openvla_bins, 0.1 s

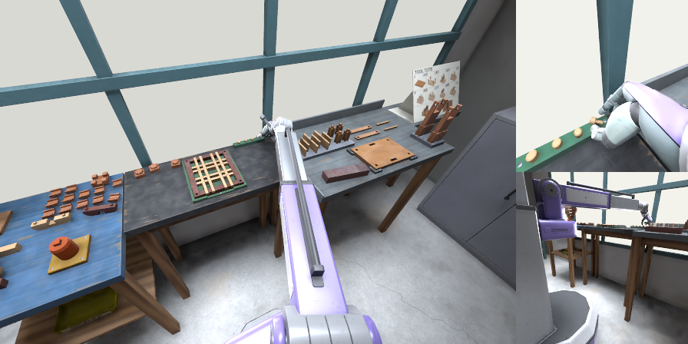R 14 -198 1123, -61 39 69, 36 -64 68, 9, tips 15 28 122, 15 67 123, 7 36 87, -8 31 78, -18 32 70. Base. Camera 1487, 0 -73 -68

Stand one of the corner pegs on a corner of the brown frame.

127 128 128 123 136 119 25 128 128 128 128 128 128 128 128 128 128 128 128 128 128 128 128 128 128
